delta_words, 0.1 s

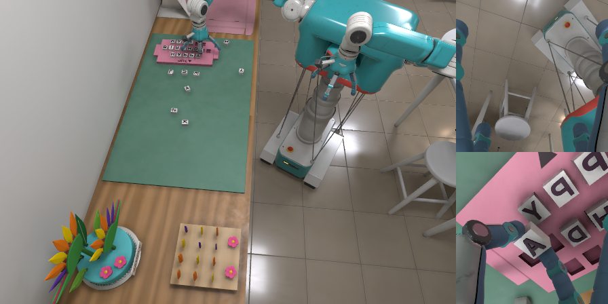R -114 926 1120, 0 100 -1, -1 1 100, 22, tips 0 -18 123, 90 0 114, 0 17 123, -89 0 114. L 375 712 697, 0 100 0, -85 0 53, 126, tips 0 73 123, 73 0 123, 0 -73 123, -73 0 123. Base. Camera 983, 2 86 51, 100 -2 0

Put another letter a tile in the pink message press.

R down 5 away 30 cw 3 close 15t500503499i503500498m500496498r500500500 L right 0 tipaway 0
